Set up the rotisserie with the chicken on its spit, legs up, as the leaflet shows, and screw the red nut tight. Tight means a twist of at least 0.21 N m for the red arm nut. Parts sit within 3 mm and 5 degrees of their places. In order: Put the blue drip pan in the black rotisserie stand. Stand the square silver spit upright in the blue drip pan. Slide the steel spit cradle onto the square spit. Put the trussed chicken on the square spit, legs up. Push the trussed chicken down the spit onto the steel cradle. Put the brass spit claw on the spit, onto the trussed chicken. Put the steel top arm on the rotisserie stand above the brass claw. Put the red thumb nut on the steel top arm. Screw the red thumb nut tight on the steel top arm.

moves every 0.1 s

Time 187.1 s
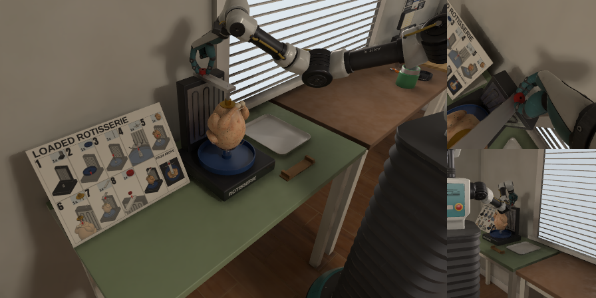C537 R483608508499600500411500545019t515531624i523566625m506565626r490541557l479540552e575600493

R503498500500535499500t501516495i499492498m500490497r499501499
R503498500501536500500m500490496r500501499l500501499
R503498500501535500500t501519493i498490497m500489495
R503498500501534500500t500516495i498492498m500490496r500501499
R503498500500524499500t501518494i498491497
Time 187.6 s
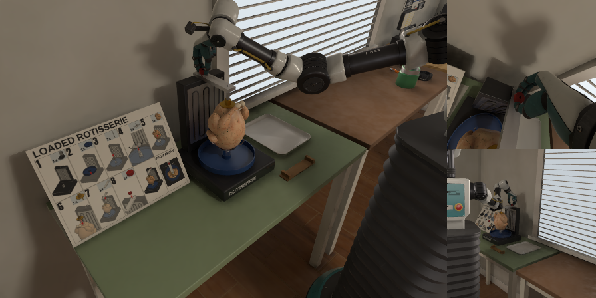C537 R483608508499600500453500588019t515531624i524566625m507565625r490543556l478542551e567596476

R503498500501511500500t501516495i499492498m499491497
Rt502518494i499491497m499490496
R503498501500500500500t502520493i499490497m499489495
Rt503521492m499488495
R503498500
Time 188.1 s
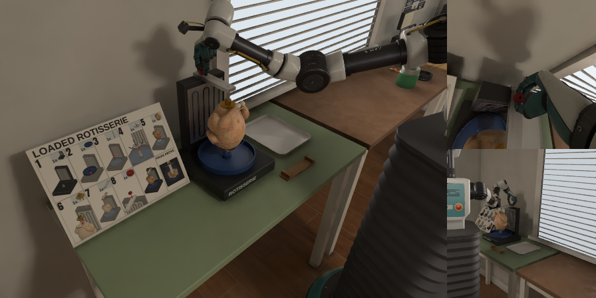C537 R483608508500600500462500593018t514531624i524566625m507564625r490543556l478542551e565594474

Rt503522492i498490497
hold
Ri497489497
hold
Ri498489497
Rt502514495i499493498m500492497
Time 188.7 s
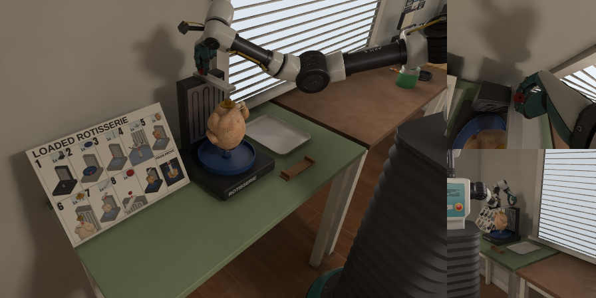C537 R483608508500600500462500593019t515531624i524566625m506564625r490543556l478542551e565594474

Rt500503499i500498499m500498499
Rt500498500i500501500m500501500
Rt500497500i500504500m500504500
Rt500493500i500507500m500507500r500500501l500500501
Rt500491500i500507500m500507500r500498504l500499504
R501498500t500493500i500504500r500497505l501497504
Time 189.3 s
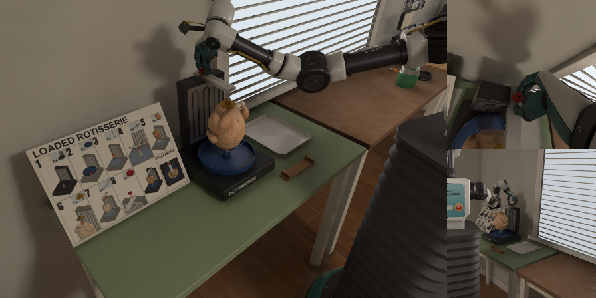C537 R483608508500600500462500593035t515523624i524574625m506572625r490542558l478541553e565594474

Ri499500500r500498506l500499504
hold
Rl500500502
R502498499500495500500i500499500r500500502
R502498499500481500500r500500502l501500502
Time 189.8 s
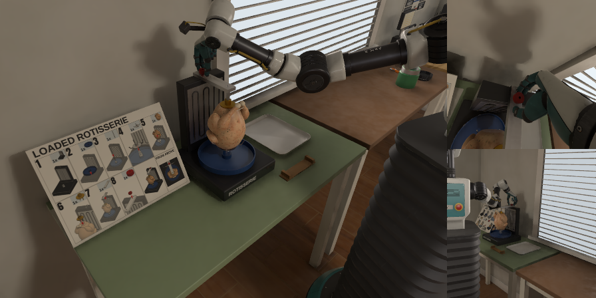C537 R483608508500600500458500591036t515521624i523572625m506573625r490540563l478540557e565594474

R502498500500467500500r500500502
R502498500500459500500r500500502l500500502
R502498500500458501500
R502497499500458501500r500500501
R502497498500463501500l501500501
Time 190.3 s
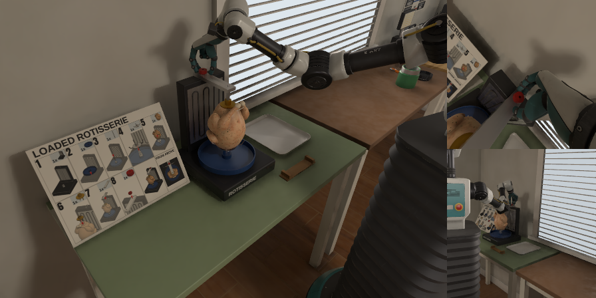C537 R483608509500600501410500543036t515521624i523572625m506572625r490540566l478540559e574600491

R501497498499477500500
R501498498499491500500
hold
Rt500507500i500493500m500492500l500499500
Rt500511500i500490500m500489500
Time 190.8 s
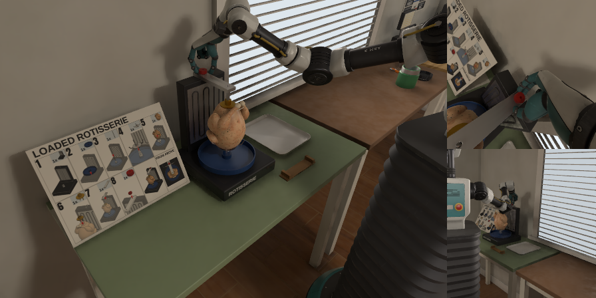C537 R483608508500600500405500530030t515524624i523569625m506569625r490540566l479539559e576599497

Rt500502500i500498500m500498500
Rt501507498i499498499m500498498r500500499l500500499
Rt502517494i499492497m500493496r500500497l501500498
Rt504529488i498485495m499486494l501500497
Rt503526490r500500497
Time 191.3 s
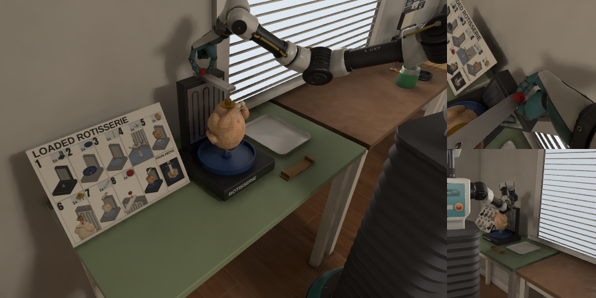C537 R483608508500600500405500530018t515533622i523567625m506565624r490540563l479539557e577599497

Rt503526489i498483495m499485494r500500497l501500497
Rt503526490r500500497
Rt504528489i498482495m500485495r500500497l500500498
R502497499500504500500t504528488r500500497l500500498
R502498499500514500500
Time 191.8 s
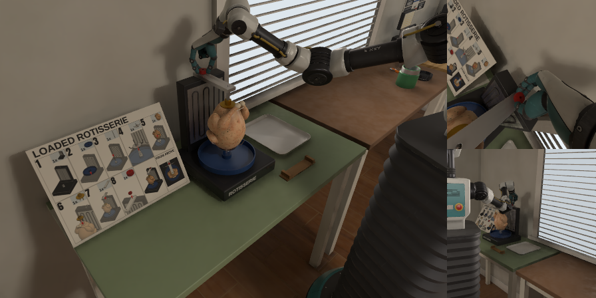C537 R483608508500600500406500534018t515532623i524566625m506564625r490540559l479539554e576599496

R502498499500525500500t503526489m500487494r500501498l500501498
R502498499500530500500t504525490i498485495r500501498
R502498499500531500500t504523491m500488495
R502498500501532500500t506522492i498487496r499501499l500501499
R503498500501532500500t506521492m500488495
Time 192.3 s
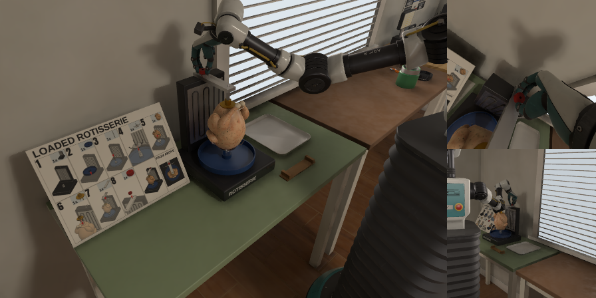C537 R483608508499600500436500577018t512532623i525565625m506565625r490541557l479540552e570599483

R503498500501531499500i497489496m499489495r500501499l500501499
R503498500500527499500t507520493r500502499l500501499
R503498500500517500500t508520493m499489496
Rt509521492i497488496m500488495
Rt509522491
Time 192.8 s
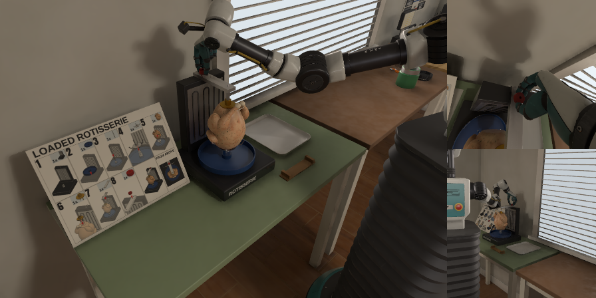C537 R483608508499600500462500593018t512532623i524565625m506565625r490543556l478542551e565594474

Rt510523491
hold
Rt510524491i498487496m499487495
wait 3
Rt510523491m499489495
Rt505511497i498494498m500495498
Rt500499500i500501500m501500500
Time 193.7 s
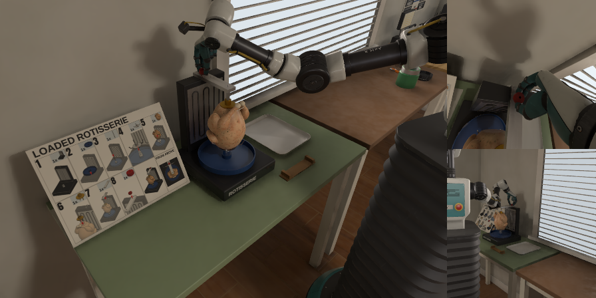C537 R483608508500600500462500592018t513531623i525565625m506565625r490543556l478542551e565594474

Rt500498500i500502500m500502500
R502498500t500496500i500504500m500504500
Rt501493500i500507500m499507500r500499502l500499502
Rt502491501i499507500r500499504l500499503
Rt502494501i499503500r500497505l501497504
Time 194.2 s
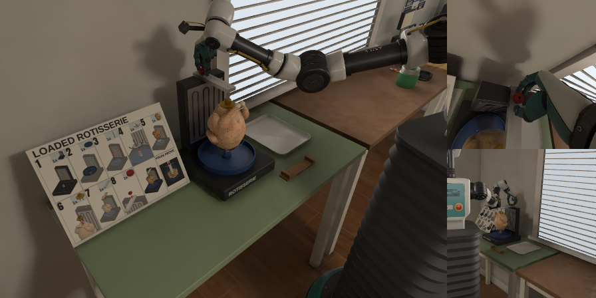C537 R483608508500600500462500593035t514523624i524573625m506572625r490542559l478541553e565594474

Rr500499506l501499505
Rr500500504
Rr500500504l500500503
R502498499500489500500r500500502
R502498500500472500500r500500502l500500502
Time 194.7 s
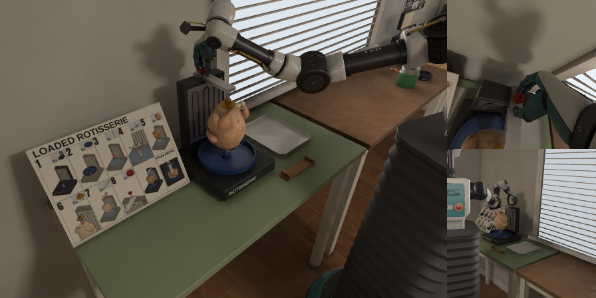C537 R483608508500600500453500588036t514521624i524573625m506572625r490540565l478539558e566594475

R503498501500459500500
R503497501500454500500r500500501
R502497499500453501500
R501497498500454501500
R501497498500465501500
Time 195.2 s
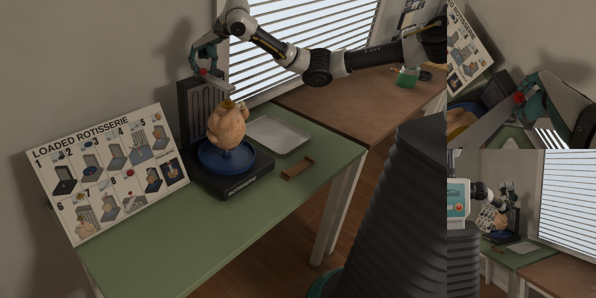C537 R483608508500600501405500530036t515521624i524573625m506572625r490541566l478539559e576599495

R501497498499483501500
R501498498499495500500
Rt500501500
Rt500512500i500489500m501489500
hold
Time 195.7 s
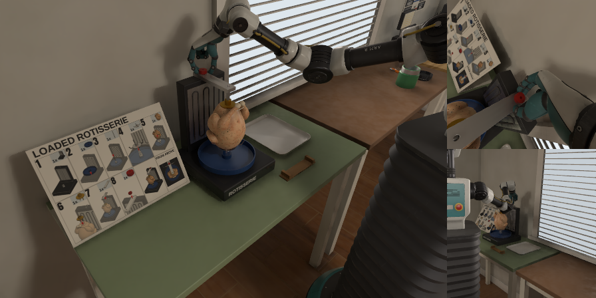C537 R483608508500600500402500522026t514526624i524568625m506568625r490540566l478539559e577598498

Ri500490500m500490500
Rt501505498i499499499m499499498r500500499
Rt502517493i498494497m499493496r500500497l501500498
Rt504529487i497488495m499488493
Ri498486495m500487494r500500497l501500497
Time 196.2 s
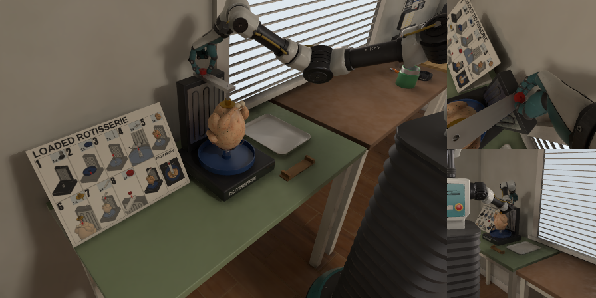C537 R483608508500600500402500522019t514532623i523566625m506566624r490540563l479539557e577598499

Rt504529488i498483495m500484494r500500497
R502497500500508500500i498482495l501500498
R502497500500521500500r500500497l500500498
R502498499500531500500l500500498
R502498499500535500500
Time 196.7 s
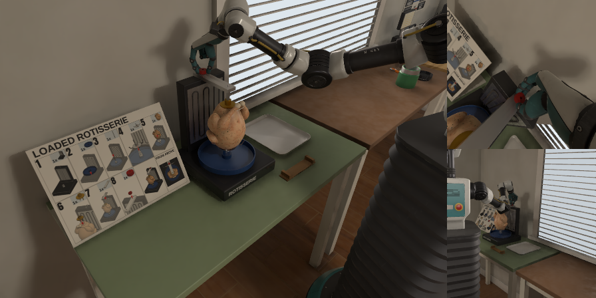C537 R483608508500600499413500549017t509532623i524564625m507566625r490540560l479540554e575600493

R503498500500535500500t509528488i497486495r500501497l500501498
R503498501501535500500t512527489i497488495l500501498
R504498502501535499500t514525490i498489496m498484493
R504498502500535499500i498490496r499501499l500501498
R506497502500527499500t512524491i498492497
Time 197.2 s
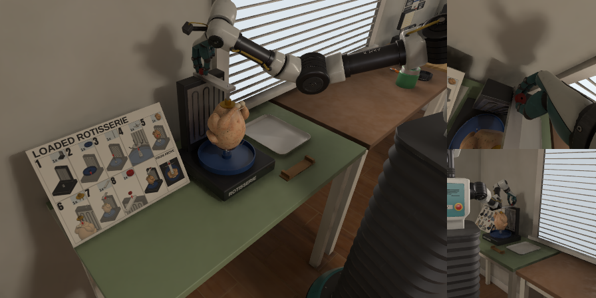C537 R482608507499600499455500589017t511532623i525561624m507568625r490541557l478541551e567596476

R506497502501514499500t511525490r499501499l500501499
Ri497492497m498482492r500501499
hold
Rt510527489i497488496m499484493
Rt510528488r500501500
Ri496487496
R505498502500501500500
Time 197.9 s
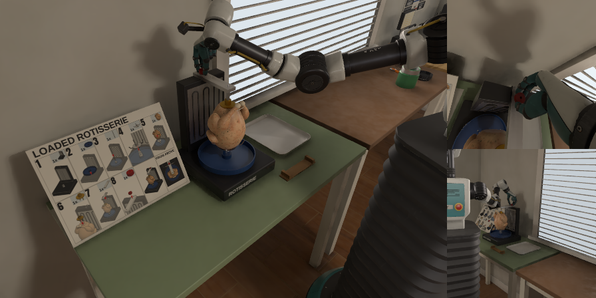C537 R482608508500600500461500592017t513533623i525564625m505565625r490543556l478542551e565594474

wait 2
Rt507520493i497490497m500489496
Rt503507498i499496499m500496499
Rt500499500i500501500m500501500
Rt500497500i500503500m500503500
Rt500495500i500505500m500505500
Rt501483500i500515500m500514500r500498503l500498504
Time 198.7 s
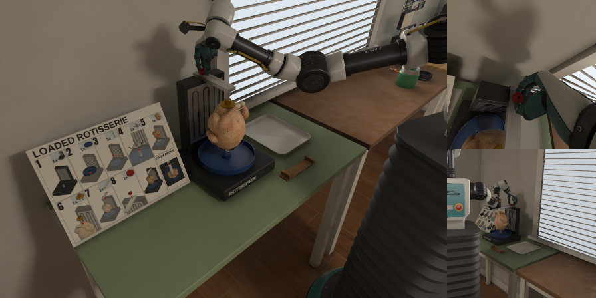C537 R483608509500600500462500593026t513528623i525568625m505569625r490543556l478542551e565594474

Rt501482500i499514500m501511500r500499503l500499503
Rt501488500i498509500r500498507l501498506
Rt501497500i498501500r500500504
Rr500500504l500500503
Rt501501501r500500502l500500502
Rr500500502l500500502
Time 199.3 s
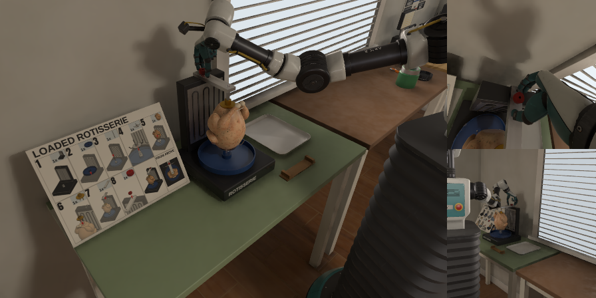C537 R483608508500600500462500592050t515514624i523579625m506579625r490541563l478540558e565594474

R502496500
R502488499r500499501
R502479498r500499501
R504475496501498501500
R507476495503495501500t500494500i500506500m500506500r500500501
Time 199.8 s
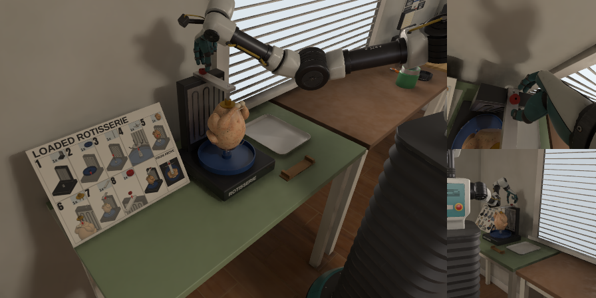C537 R483602508500600500461500592050t515514625i523579625m506579625r490540565l478539559e564591473

R512481492506490502500t500485500i500515500m500515500
R516486489507486503500
R519489486508484503500
R519489486509484503500
R519489485509483503500
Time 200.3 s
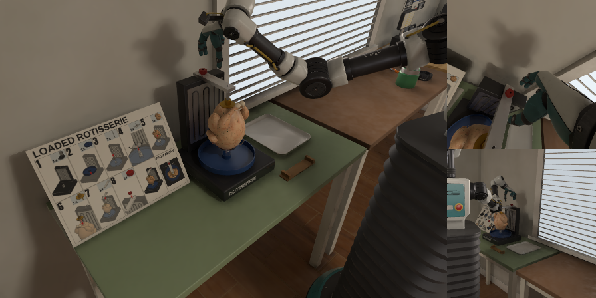C537 R490595503493599512442486580079t515499625i524594625m506594625r490541566l478539559e570602478

R519489485509483503500
R520489485509483503500
R520490485509484503500
R520489486509483503500
R519489486509483503500
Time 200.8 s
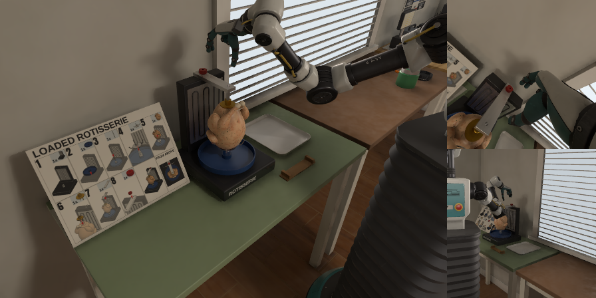C537 R499590496482595525423471556080t515499625i524594625m506594625r490541566l478539559e578610486

R518489487508484503500
R516491487507486503500
R513492490506489502500
R509494492504492501500
R505496495
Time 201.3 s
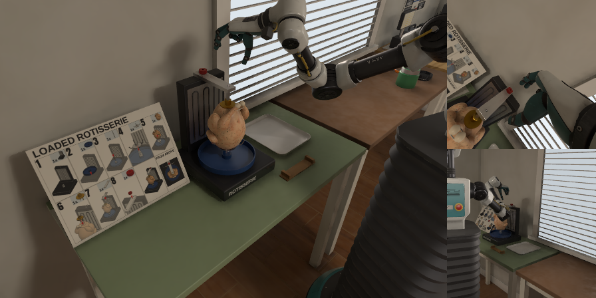C537 R505587492472591531414462533080t515499625i524594625m506594625r490541566l478539559e585612496

hold
R501499498500500500500
hold
hold
R501498499
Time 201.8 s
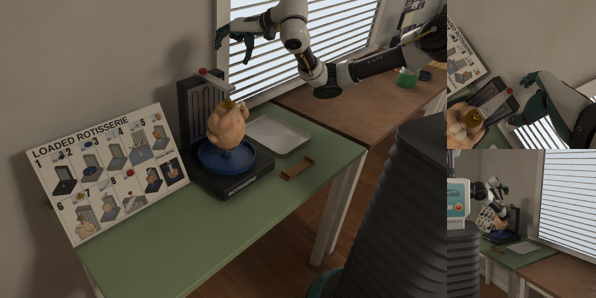C537 R506587491471591531414462532080t515499625i524594625m506594625r490541566l478539559e585612497

hold
hold
hold
hold
hold
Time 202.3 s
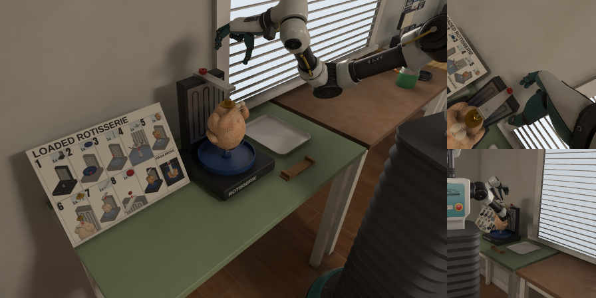C537 R506587491471591531414462533080t515499625i524594625m506594625r490541566l478539559e585612497

done
